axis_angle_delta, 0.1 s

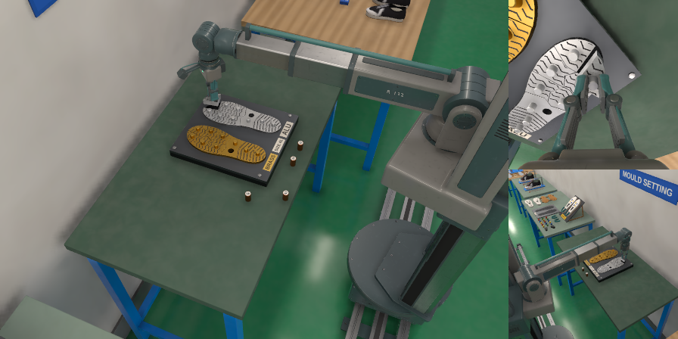R 768 205 939, 0 0 -100, 87 -49 0, 13. Base. Camera -13 1063 2009, 36 -50 -79, -82 -58 -1

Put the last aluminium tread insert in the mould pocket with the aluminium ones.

position: 0.0 0.0 -1.9; rotation: 0.01 0.01 1.00 0.5; gripper: 0.0
base: 0.0 0.0 0.0
